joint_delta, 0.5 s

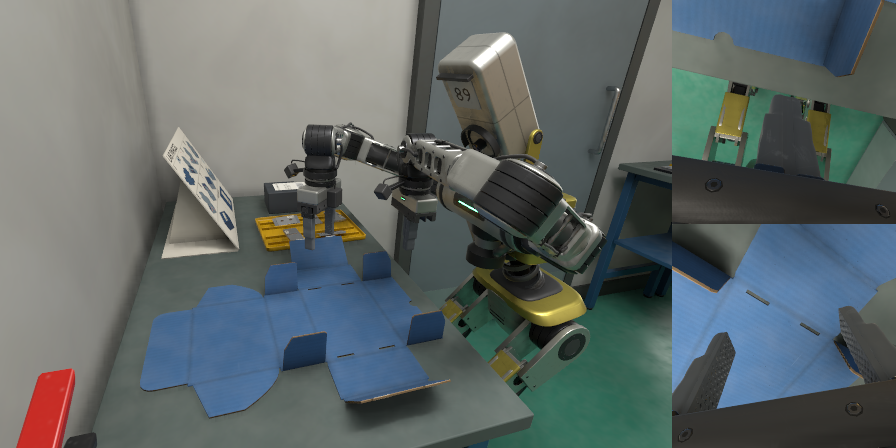R joints 110 16 -89 79 -72 100 -72, 460 -35 919, -1 0 -100, -69 -73 0, 80. L joints 120 23 -87 119 121 -89 97, 277 32 910, 0 1 -100, 0 -100 -1, 0. Torso joints 219. Base. Camera 661 690 1269, -29 -87 -39, -95 30 3

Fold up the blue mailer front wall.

R496390457247488505705510 L456402435499419591565500 B500500500
